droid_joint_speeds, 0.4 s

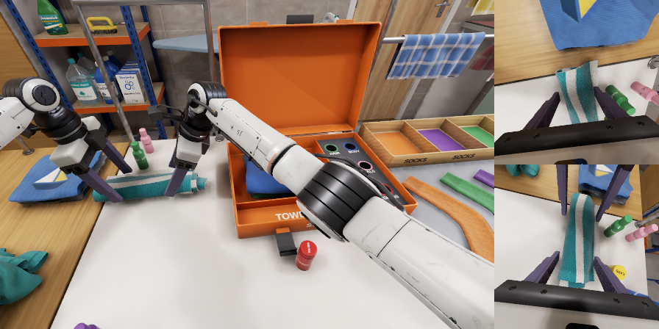R joints 71 -16 -44 36 -124 79 -55, 592 153 840, 7 46 -88, 99 3 10, 86. L joints 68 40 -55 69 76 -94 -67, 586 284 838, 8 -21 -97, 100 2 7, 86. Torso joints 292. Base. Head -5 42. Camera 153 -7 1268, 74 -7 -67, -9 -100 0

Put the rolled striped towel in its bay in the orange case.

[0.14, 0.12, -0.56, 0.01, 0.56, -0.17, 0.10, 0.33, -0.01, 0.00, 0.00, 0.00, 0.00, 0.01, -0.01, 0.33, 0.000, 0.000, 0.000, 0.000, 0.00, 0.00]
